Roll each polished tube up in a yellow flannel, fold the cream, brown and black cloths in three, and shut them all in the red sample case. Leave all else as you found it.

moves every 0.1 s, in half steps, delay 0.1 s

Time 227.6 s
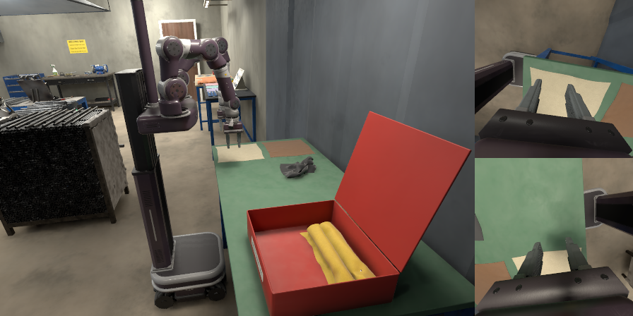C524 R485627578500600499401500487046e460506562 L471629664500600500599500513047e468503662

R447526577 L477514468
R449530576 L478518468
R455546565 L475538465
R461564552 L473558464
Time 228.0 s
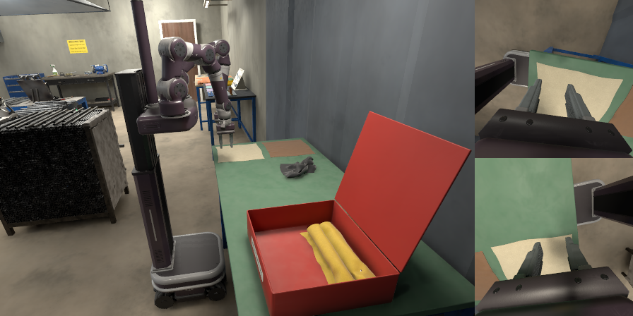C524 R475633594500600499401500487046e456512574 L467633658500600500599500513047e471506659

R465572546504500499500 L470570462499500498500
R468568543 L473568464
R478542526 L480542476
R488516509
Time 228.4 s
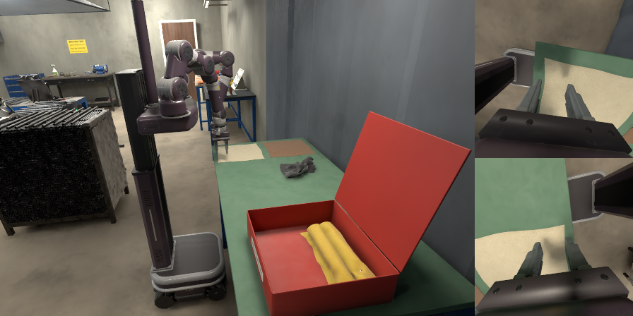C524 R467647605501600499401501487046e453524584 L462647650500600500599500513047e478523656

hold
hold
R495518504501500502500 L500518504501500502500
R493536509499500503500 L499536509
